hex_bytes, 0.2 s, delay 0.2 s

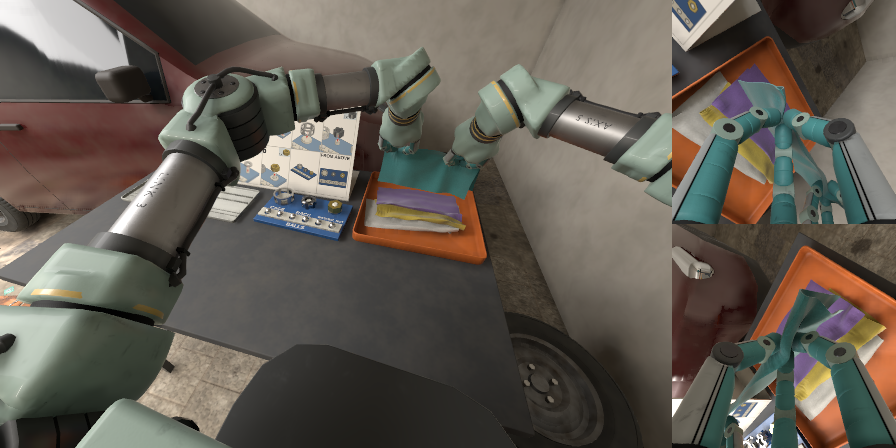R 305 290 557, 17 74 65, -19 67 -72, 5, tips 0 -9 147, 9 7 147, -9 7 147. L 157 274 597, 17 74 65, 20 -67 72, 4, tips 0 8 147, 9 -6 148, -9 -6 147. Base. Head 18 42. Camera 484, 0 67 74, 100 0 0

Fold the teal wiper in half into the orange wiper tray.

7FF80E801800800800FFF800800800800800800800800800800800800800800800FFF800800800800800800800800800800800800800800
